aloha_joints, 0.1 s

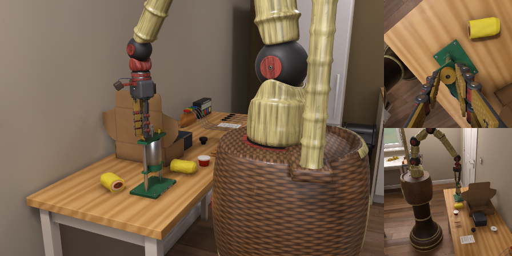R joints 27 10 36 100 0 35 110, 472 -227 1095, -1 0 -100, 68 -73 -1, 27. Torso joints 416. Base. Camera 83 917 1432, 18 -95 -26, -98 -19 -1
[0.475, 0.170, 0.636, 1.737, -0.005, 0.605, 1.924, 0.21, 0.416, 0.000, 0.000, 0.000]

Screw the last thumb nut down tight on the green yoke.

[0.476, 0.169, 0.640, 1.739, 0.000, 0.595, 2.442, 0.28, 0.416, 0.000, 0.000, 0.000]
